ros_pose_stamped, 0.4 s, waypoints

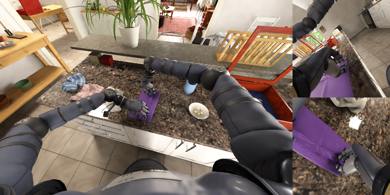R 575 -92 24, -23 -52 -82, 33 75 -57, 20, tips 15 29 124, 21 64 125, 4 64 125, -13 65 122, -28 66 109. L 393 -14 25, -17 -45 -88, 31 82 -48, 20, tips 15 -29 124, 21 -64 125, 4 -64 125, -13 -64 122, -27 -67 109. Base. Head -6 52. Camera 125 -7 545, 62 -6 -78, -10 -100 0
right_pose: {position: {x: 0.5747, y: -0.0921, z: 0.0238}, orientation: {x: -0.198, y: -0.934, z: 0.290, w: 0.061}}
right_gripper: {position: 0.0205}
right_thumb: {thumb_x: 0.0151, thumb_y: 0.0288, thumb_z: 0.1240}
right_index: {index_x: 0.0212, index_y: 0.0644, index_z: 0.1253}
right_middle: {middle_x: 0.0042, middle_y: 0.0642, middle_z: 0.1249}
right_ring: {ring_x: -0.0127, ring_y: 0.0650, ring_z: 0.1218}
right_little: {little_x: -0.0278, little_y: 0.0665, little_z: 0.1093}
left_pose: {position: {x: 0.3932, y: -0.0140, z: 0.0253}, orientation: {x: -0.176, y: -0.953, z: 0.244, w: 0.046}}
left_gripper: {position: 0.0202}
left_thumb: {thumb_x: 0.0153, thumb_y: -0.0290, thumb_z: 0.1242}
left_index: {index_x: 0.0211, index_y: -0.0643, index_z: 0.1253}
left_middle: {middle_x: 0.0042, middle_y: -0.0642, middle_z: 0.1252}
left_ring: {ring_x: -0.0129, ring_y: -0.0645, ring_z: 0.1220}
left_little: {little_x: -0.0274, little_y: -0.0666, little_z: 0.1095}
base: {forward: 0.0000, left: 0.0000, turn_left: 0.000}
head: {pan: -0.099, tilt: 0.902}

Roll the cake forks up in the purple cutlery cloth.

right_pose: {position: {x: 0.5786, y: -0.0912, z: 0.0327}, orientation: {x: -0.198, y: -0.934, z: 0.290, w: 0.061}}
right_gripper: {position: 0.0203}
right_thumb: {thumb_x: 0.0147, thumb_y: 0.0283, thumb_z: 0.1241}
right_index: {index_x: 0.0213, index_y: 0.0643, index_z: 0.1253}
right_middle: {middle_x: 0.0041, middle_y: 0.0641, middle_z: 0.1249}
right_ring: {ring_x: -0.0127, ring_y: 0.0651, ring_z: 0.1217}
right_little: {little_x: -0.0278, little_y: 0.0665, little_z: 0.1092}
left_pose: {position: {x: 0.3919, y: -0.0024, z: 0.0395}, orientation: {x: -0.180, y: -0.953, z: 0.240, w: 0.047}}
left_gripper: {position: 0.0200}
left_thumb: {thumb_x: 0.0153, thumb_y: -0.0292, thumb_z: 0.1242}
left_index: {index_x: 0.0209, index_y: -0.0649, index_z: 0.1253}
left_middle: {middle_x: 0.0042, middle_y: -0.0641, middle_z: 0.1252}
left_ring: {ring_x: -0.0129, ring_y: -0.0647, ring_z: 0.1221}
left_little: {little_x: -0.0273, little_y: -0.0668, little_z: 0.1095}
